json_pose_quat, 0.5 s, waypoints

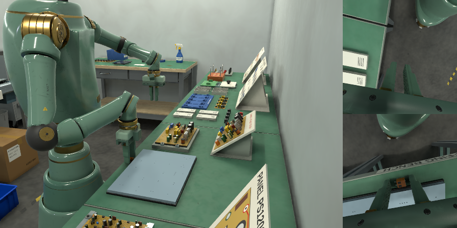R 286 -204 818, 0 0 -100, 34 94 0, 38. L 381 288 907, 0 0 -100, -94 34 0, 16. Base. Camera 386 -1144 1306, 6 94 -32, 100 -6 0
{"right": {"position": [0.286, -0.204, 0.818], "rotation": [0.000, 0.174, 0.985, -0.001], "gripper": 0.038}, "left": {"position": [0.381, 0.288, 0.907], "rotation": [0.000, -0.575, 0.818, 0.003], "gripper": 0.016}, "base": [0.000, 0.000, 0.000]}

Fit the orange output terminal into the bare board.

{"right": {"position": [0.286, -0.204, 0.812], "rotation": [0.001, 0.173, 0.985, -0.001]}}
